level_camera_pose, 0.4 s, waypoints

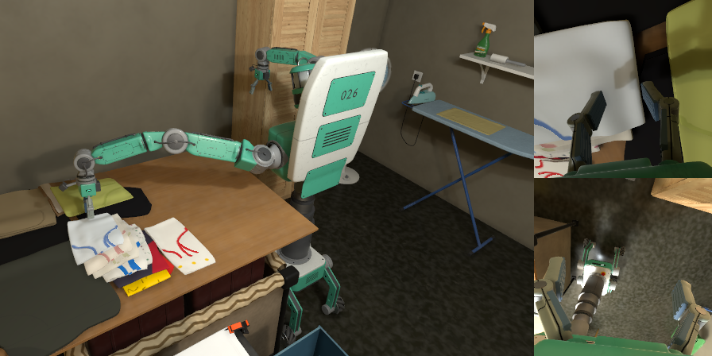R 31 778 2150, 0 100 0, 79 0 61, 116. L -617 987 1213, 1 98 -20, -53 17 83, 48. Base. Camera 1896, 5 53 84, 100 -9 0
R508694787500600500579500561116 L346747553501598480447517583048 B500500500

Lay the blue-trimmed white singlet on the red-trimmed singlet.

L345752554
